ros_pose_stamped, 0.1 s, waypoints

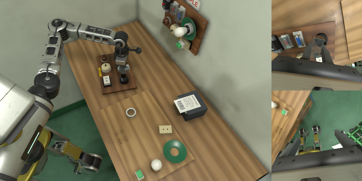R 352 -197 330, 0 0 -100, 0 -100 0, 110. L 267 539 99, 0 0 -100, 6 -100 0, 29. Base. Camera 499 -152 933, -13 55 -82, 98 22 -1
right_pose: {position: {x: 0.3523, y: -0.1965, z: 0.3305}, orientation: {x: -1.000, y: 0.000, z: 0.000, w: 0.000}}
right_gripper: {position: 0.1100}
left_pose: {position: {x: 0.2671, y: 0.5386, z: 0.0992}, orientation: {x: 1.000, y: 0.028, z: 0.002, w: 0.001}}
left_gripper: {position: 0.0292}
base: {forward: 0.0000, left: 0.0000, turn_left: 0.000}

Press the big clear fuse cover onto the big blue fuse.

right_pose: {position: {x: 0.3523, y: -0.1965, z: 0.3310}, orientation: {x: -1.000, y: 0.000, z: 0.000, w: 0.000}}
left_pose: {position: {x: 0.2579, y: 0.5645, z: 0.1000}, orientation: {x: 0.995, y: 0.099, z: -0.001, w: 0.002}}
left_gripper: {position: 0.0001}
base: {forward: 0.0008, left: -0.0001, turn_left: 0.000}
